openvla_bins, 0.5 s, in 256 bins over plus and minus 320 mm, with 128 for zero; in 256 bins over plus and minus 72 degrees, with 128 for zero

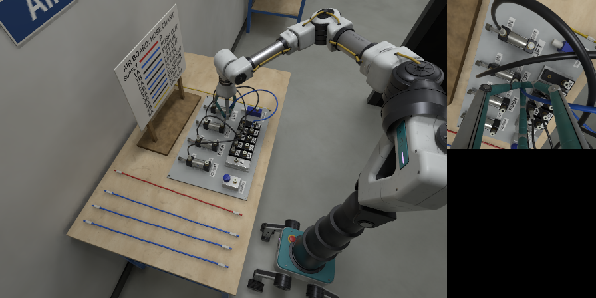R 11 -152 1167, 0 56 83, 91 34 -23, 2, tips 0 -7 200, 4 2 199, -6 8 200. Base. Camera 1841, -1 -56 -83

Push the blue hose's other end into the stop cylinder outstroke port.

126 129 129 128 128 128 0 128 128 128 128 128 128 128 128 128 128 128 128
